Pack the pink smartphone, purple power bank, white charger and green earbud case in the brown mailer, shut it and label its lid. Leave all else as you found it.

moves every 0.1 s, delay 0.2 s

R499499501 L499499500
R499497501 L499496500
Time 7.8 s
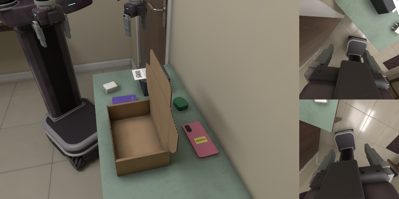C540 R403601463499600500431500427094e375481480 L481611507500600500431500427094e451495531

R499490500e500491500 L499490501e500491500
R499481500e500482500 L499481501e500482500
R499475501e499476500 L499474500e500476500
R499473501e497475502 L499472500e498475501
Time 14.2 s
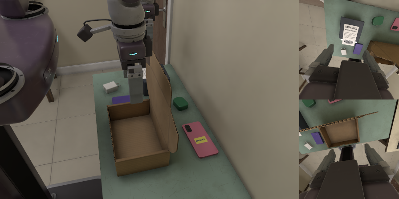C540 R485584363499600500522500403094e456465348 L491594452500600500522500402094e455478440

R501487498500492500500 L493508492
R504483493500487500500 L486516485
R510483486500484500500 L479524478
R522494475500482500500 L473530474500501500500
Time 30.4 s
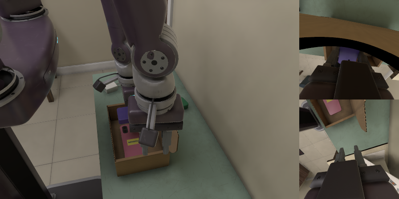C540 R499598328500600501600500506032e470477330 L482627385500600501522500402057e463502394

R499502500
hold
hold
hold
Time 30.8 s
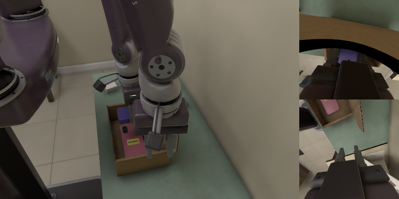C540 R500600328500600500600500506032e472478329 L482627385500600500522500402057e463502394

hold
R499499502
L498499501
hold
L499498501
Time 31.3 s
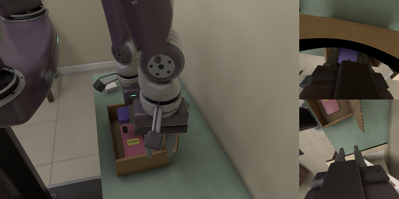C540 R500600328500600500600500506032e472478330 L482627385500600500522500402057e463502394

R499499501
hold
L499502502
L500507503500499500500
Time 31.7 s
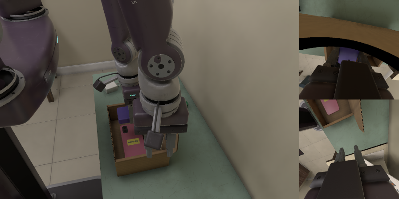C540 R500600328500600500600500506032e472478330 L482626385500600500522500402057e463502394

L501516504
L502527503499499499500
L500532502
L499530501
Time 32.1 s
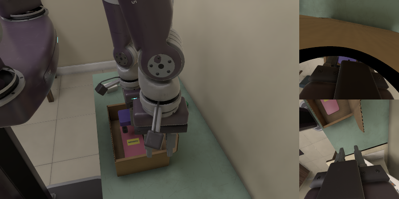C540 R500600328500600500600500506032e472478330 L482632386500600501523501403057e465505394

L499522501
L499514500
L499508500500500500514
L499503501500500500510
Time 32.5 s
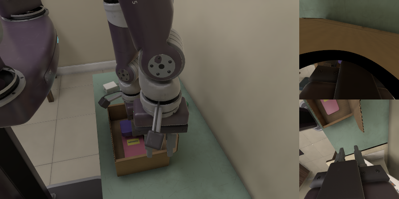C540 R500600328500600500600500506032e472478330 L482643386500600500523500403057e468517393

hold
hold
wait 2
L499493500
L498486500
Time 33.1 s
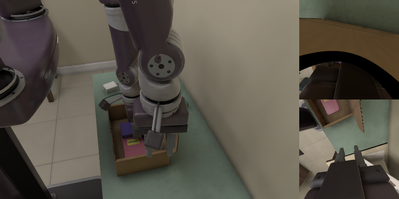C540 R500600328500600500600500506032e472478330 L483645386500600500523500403067e468519393

L498474501
L497465503
L493460508500499500500
L486465515500497501511
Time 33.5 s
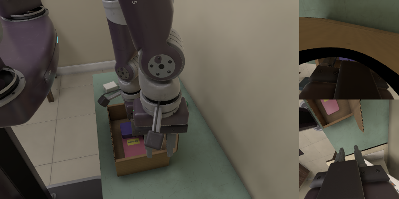C540 R500600328500600500600500506032e472478330 L482639386501600500523500403067e467514393

L477476526500495501500
L470489536500494500500
Re499500500 L467498543500494500500e503493524
L468503545500493501500
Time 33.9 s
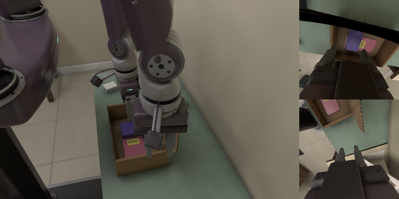C540 R500600328500600500600500506032e472478330 L477626392501600499527499404078e463500398

L472506548500493501500
L477507550501493500500
L480506552501493500500
L482506552501493500500
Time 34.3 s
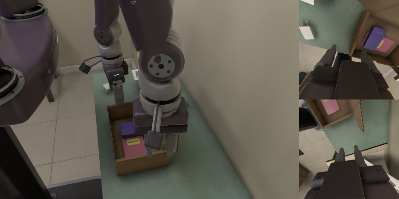C540 R500600328500600500600500506032e472478330 L465626410500600499536499407078e465499410

L481507551501493500500
L479509550501493500500
L480511543502493500500
L483513534502494501500
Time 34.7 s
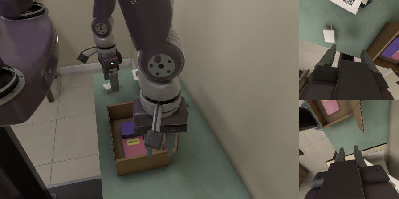C540 R500600328500600500600500506032e472478330 L459628428500600499544499410078e466502433

L489514521502495501500
L495513509501495500500
L499508501
hold
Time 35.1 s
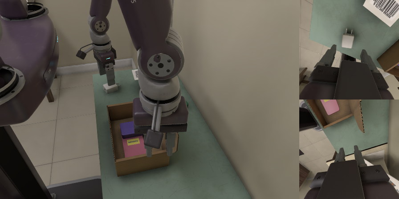C540 R500600328500600500600500506032e472478330 L451634445500600499552499415078e463508450

hold
hold
hold
hold
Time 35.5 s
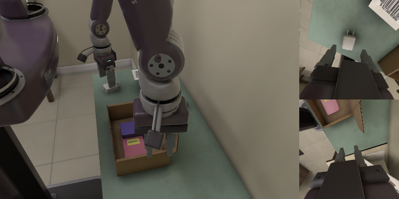C540 R500600328500600500600500506032e472478330 L451636445500600500555500416078e463510450

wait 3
L500504501
L502510503
L503519504
L503524504501499500500
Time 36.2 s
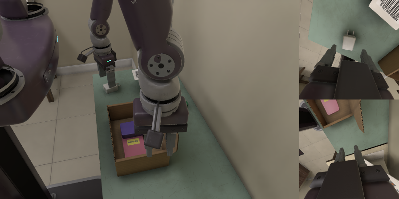C540 R500600328500600500600500506032e472478330 L452637445500600500555500416078e463511451

L501521502
L500515501
L499507500
hold
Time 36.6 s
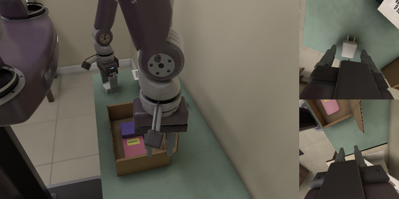C540 R500600328500600500600500506032e472478330 L453646447499600500555500417078e465520452

hold
L499499500500500500460
L499500500500500500460
L499500500500500500460
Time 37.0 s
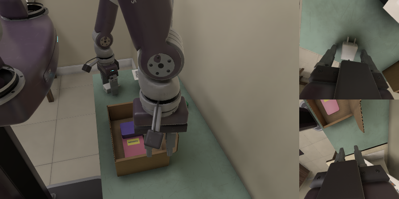C540 R500600328500600500600500506032e472478330 L453648447500600500555501417078e465522452

L499499499500500500460
L499499500500500500490
L499499500500500500490
L500500500500500499490
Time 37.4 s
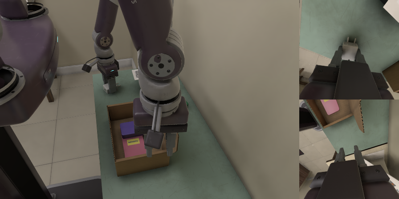C540 R500600328500600500600500506032e472478330 L453648447500600500555501417041e465522452

hold
L499499500500500500500
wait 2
L499494500
L500487498
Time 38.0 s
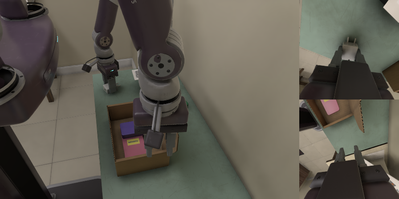C540 R500600328500600500600500506032e472478330 L453648447500600500555500417041e465522452

L504479490500501500500
L509475480500503500500
L515475469500505500500
L518476460499507500500
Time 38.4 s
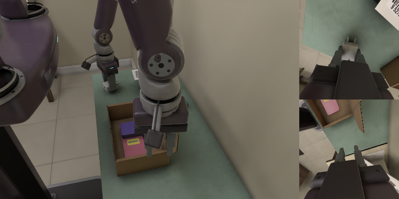C540 R500600328500600500600500506032e472478330 L453643445500600500555500416041e465517450

L520478456499507500500
L521479455499507500500
L520479455499507500500
L520479455498507500500
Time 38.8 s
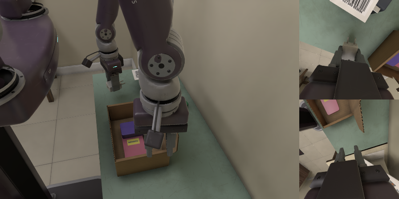C540 R500600328500600500600500506032e472478330 L461633431500600501548501412041e468506430

L521482454498507500500
Re499500500 L521486453499508500500e497489463
L522492452500508500500e500496464
L522498454500507500500
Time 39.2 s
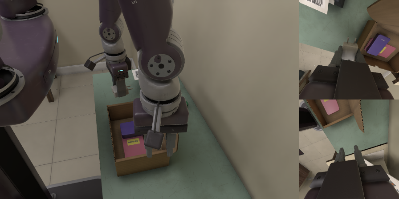C540 R500600328500600500600500506032e472478330 L469625412500600500539500408041e465498412

L520502457500507499500
L517503462499507499500
L510506475499506500500
L505507488499504500500
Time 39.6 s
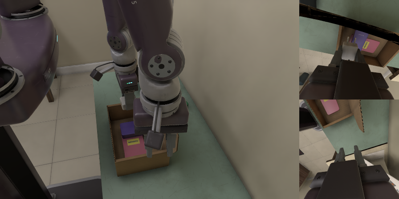C540 R500600328500600500600500506032e472479330 L479624393500600501529501404041e464498398

L501505496
hold
L499500501500501500500
hold
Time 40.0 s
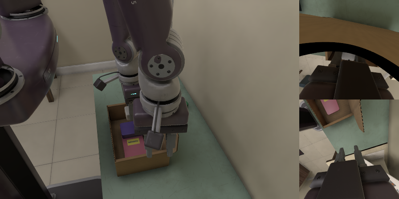C540 R500600328500600500600500506032e472478330 L482626386500600500523500403041e464502394

hold
L499503501
L499508501
L500516502500499499500
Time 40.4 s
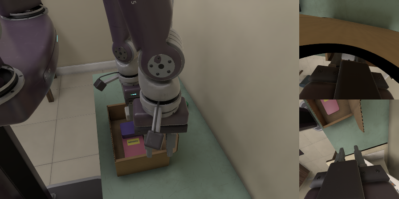C540 R500600328500600500600500506032e472478330 L482627386500600500522500403041e464502394

L500522502
L499522501
L499518501
L499513501
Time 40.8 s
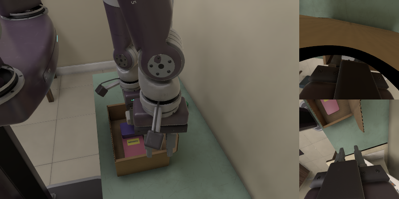C540 R500600328500600500600500506032e472478330 L482633386500600500523500403041e466508393

L499509501499500500514
L499503500499500500510
hold
L499499501
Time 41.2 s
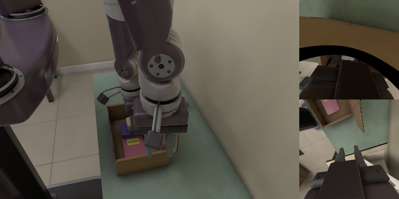C540 R500600328500600500600500506032e472478330 L482639386500600500523500403045e468514393

hold
hold
hold
L499493501
L499485501
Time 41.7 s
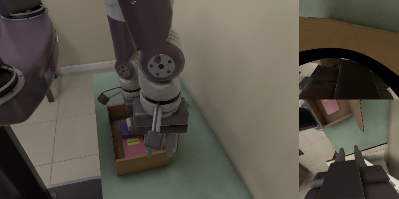C540 R500600328500600500600500506032e472478330 L482640386500600500523500403051e468514393

L498472501
L497460503500500500540
L496452509500499500540
L493451518501498500529
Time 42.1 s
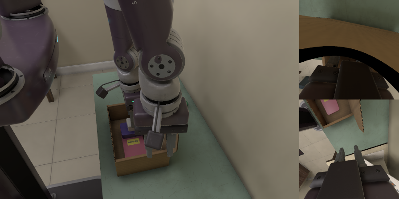C540 R500600328500600500600500506032e472478330 L482634386500600500523499403051e467508394

L488458531
L485466542
L483475548500499501500
L484480551500498501500
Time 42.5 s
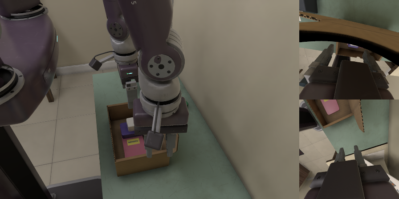C540 R500600328500600500600500506032e472479330 L479613395501600500525500403094e460490401

L487483554501498500500
L491485555501498500500
L499488555501498501500
L509490555501498501500
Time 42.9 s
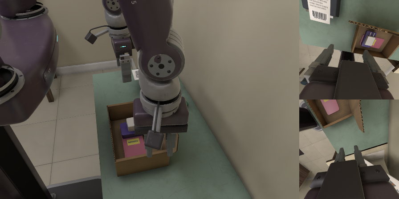C540 R500600328500600500600500506032e472479330 L473605416501600499527499404094e456480417

L523495548
L535498540502499500500
L545502530502498500500
L551506521
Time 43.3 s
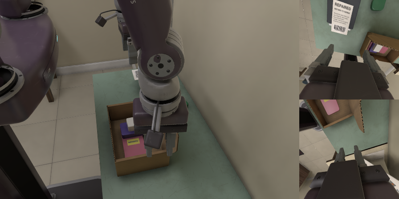C540 R500600328500600500600500506032e472479330 L480602437500600499529499404094e455478432

L553509511501498500500
L554512505
L552516497501499499500
L550521489501498498500
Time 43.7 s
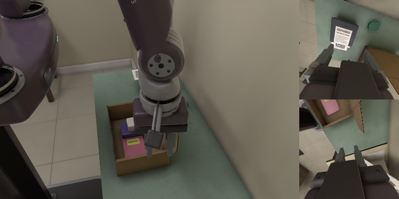C540 R500600328500600500600500506032e472478330 L498604444499600500531500405094e463486437

L543527480500498498500
L533532471
L522536464500499499500
L512537461500498499500
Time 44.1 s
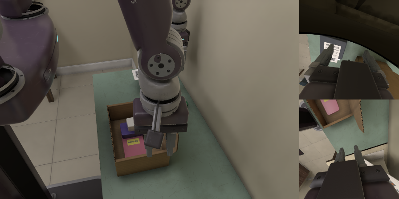C540 R500600328500600500600500506032e472478330 L520614439499600500534500406094e474501434

L505536464
L502534469500499498500
L500527481
L499519491500499499500
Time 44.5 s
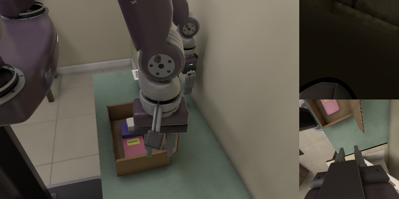C540 R500600328500600500600500506032e472478330 L524628425499600501535501407094e480517425

L499510498
L499503500
hold
hold
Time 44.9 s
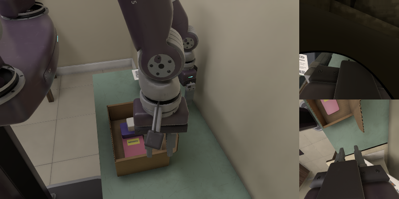C540 R500600328500600500600500506032e472478330 L525636420500600501537501407094e481525421

hold
L499504501499498500500
L500509501499496500500
L500519501499494499500
L500525501499493499500
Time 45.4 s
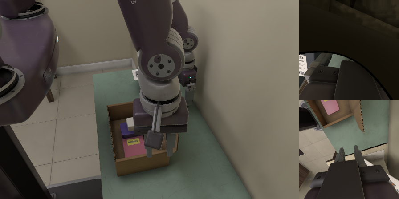C540 R500600328500600500600500506032e472478330 L525638420500600500538500408094e481525421

L499524501500495500500
L499516500
L499508500500500499500
hold
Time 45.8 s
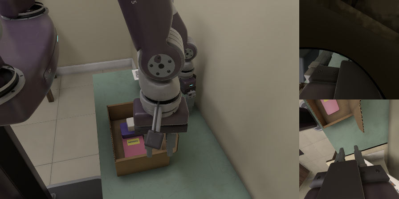C540 R500600328500600500600500506032e472478330 L525646420500600500545500411094e481534422

hold
L500499500500500500460
L500499500500500500460
L499499500500500500460
